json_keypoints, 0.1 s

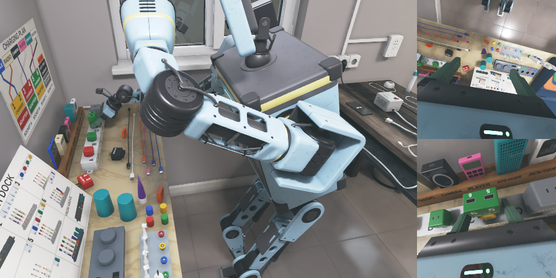R 650 -526 866, 77 -1 -64, -1 -100 0, 66. L 366 -36 1264, 0 0 -100, 0 100 0, 110. Base. Camera 393 700 1580, -20 -79 -58, -97 23 2
{"right": {"points": [557.3, -525.0, 942.4, 650.2, -483.0, 865.8, 649.4, -569.2, 866.1]}, "left": {"points": [365.4, -36.0, 1383.6, 365.8, 28.9, 1263.5, 365.7, -101.1, 1263.6]}, "base": [0.0, 0.0, 0.000]}

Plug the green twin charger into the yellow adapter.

{"right": {"points": [551.6, -523.4, 955.2, 644.3, -481.2, 878.4, 644.2, -567.4, 879.4]}, "left": {"points": [365.1, -35.5, 1382.9, 365.3, 29.3, 1262.8, 365.3, -100.7, 1263.0]}}
